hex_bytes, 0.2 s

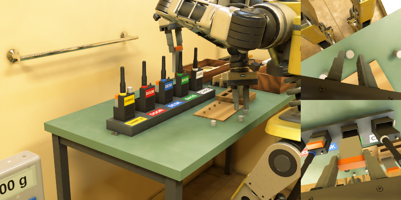R 98 256 1455, 16 98 -12, 60 0 80, 47. L 316 424 1244, 6 96 -28, -98 0 -19, 24. Base. Camera 1276, 0 31 95, 100 0 0

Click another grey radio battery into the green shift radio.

8047FF80D800800800A98800800800800800800C73800800800
